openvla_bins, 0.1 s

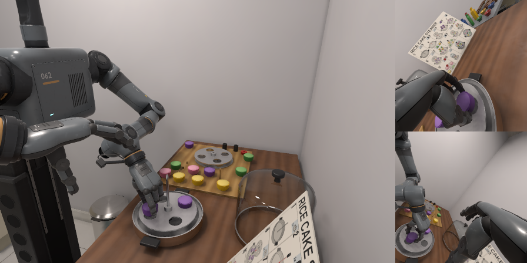R -186 59 440, 34 68 65, 61 -68 41, 96, tips 17 -13 122, 29 106 123, 6 107 125, -18 107 121. L -143 225 717, 13 90 42, -66 -24 71, 28, tips 17 -16 124, 26 -74 125, 6 -45 63, -14 -43 56. Base. Camera 544, 1 -94 -35

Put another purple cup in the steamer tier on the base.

128 128 128 128 128 128 255 128 128 128 128 128 128 128 128 128 128 128 128 128 131 129 128 128 128 32 128 128 128 128 128 128 128 128 128 128 128 128 128 128 128
